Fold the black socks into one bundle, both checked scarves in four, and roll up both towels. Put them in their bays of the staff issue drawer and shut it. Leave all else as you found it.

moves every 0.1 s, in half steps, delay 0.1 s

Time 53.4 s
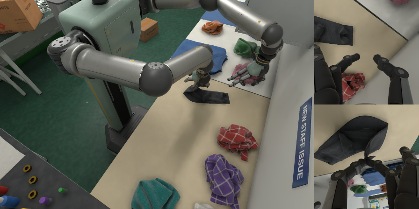C553 R554677416509592538416487552000t500489644i523578645m500506644r477577645e497586337 L615666403500600500600500498029t500524645i523400632m500477647r477398629e553578447

R522516482503492501500
R520518483503494501500
R520520483501496502500
R519522485502496504500
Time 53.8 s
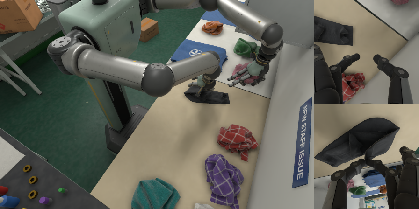C553 R559681412506591540413485547000t500489644i523578645m500506644r477577645e498588339 L615665403500600500600500498029t500524645i523400632m500477647r477398629e553578447

R518524486502496504500
R518526486501496502500
R516528487501496502500
R512526489501496502500
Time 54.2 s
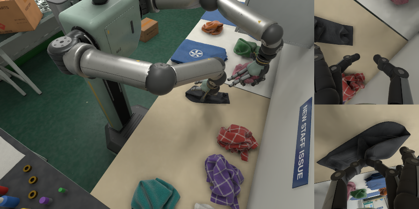C553 R564687409502591542412482544000t500489644i523578645m500506644r477577645e499592343 L615666403500600500600500498029t500524645i523400632m500477647r477398629e553578447

R507514492501498502500
hold
R497500499
hold
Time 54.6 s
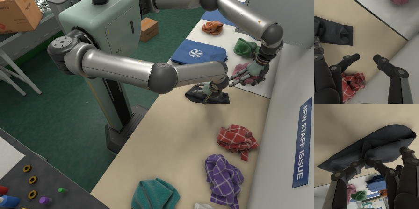C553 R566690408501591542412481542000t500489644i523578645m500506644r477577645e500594346 L615666403500600500600500498029t500524645i523400632m500477647r477398629e553577447

hold
Rt500508497i500503498m500491496r500503498
R497498499t500501498i500513493m500500499r500513493
R499498498t500494500i500518489m500509502r500514492
Rt500492500i500517489m500512502r500518489
Rt500492501i500513491m500512502r500515489
